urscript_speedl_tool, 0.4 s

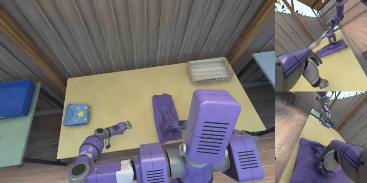R 210 1128 298, -14 99 4, -96 -15 26, 0, tips 13 39 124, 20 53 126, 3 55 126, -13 56 123. L -145 1060 275, 27 95 15, -81 31 -50, 57, tips 15 -11 124, 21 -83 125, 4 -83 125, -12 -83 121. Base. Camera 1943, -5 87 49, 100 6 0

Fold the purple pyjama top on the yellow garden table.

speedl(in_tool([0.000, 0.000, 0.000, 0.00, 0.00, 0.00]), a=5) # right
rq_move(151) # right
set_thumb([-0.002, -0.030, 0.003]) # right
set_index([-0.001, 0.027, -0.003]) # right
set_middle([0.003, 0.018, -0.003]) # right
set_ring([0.003, 0.018, -0.002]) # right
speedl(in_tool([0.000, 0.000, 0.000, 0.00, 0.00, 0.00]), a=5) # left
rq_move(104) # left
set_thumb([0.000, 0.000, 0.000]) # left
set_index([0.000, 0.000, 0.000]) # left
set_middle([0.000, 0.000, 0.000]) # left
set_ring([0.000, 0.000, 0.000]) # left
set_base([0.000, 0.000, 0.000])
